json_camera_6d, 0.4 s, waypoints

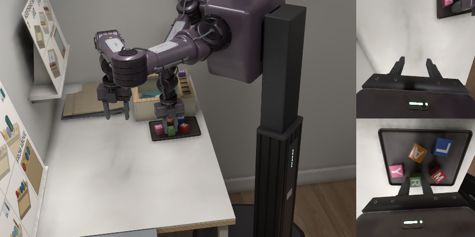R -29 43 1971, 5 85 52, 97 -18 19, 29. L -215 -10 1758, 5 85 52, 99 2 -13, 58. Base. Camera 1096, -5 -85 -52
{"right": {"position": [-0.029, 0.043, 1.971], "rotation": [-0.251, -0.495, 0.832, 0.967, -0.175, 0.187], "gripper": 0.029}, "left": {"position": [-0.215, -0.010, 1.758], "rotation": [0.118, -0.527, 0.842, 0.992, 0.017, -0.129], "gripper": 0.058}, "base": [0.000, 0.000, 0.000]}

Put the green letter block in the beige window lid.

{"right": {"position": [-0.032, -0.009, 1.942], "rotation": [-0.658, -0.365, 0.659, 0.751, -0.380, 0.539], "gripper": 0.000}, "left": {"position": [-0.215, -0.010, 1.758], "rotation": [0.118, -0.527, 0.842, 0.992, 0.017, -0.129], "gripper": 0.058}, "base": [0.000, 0.000, 0.000]}
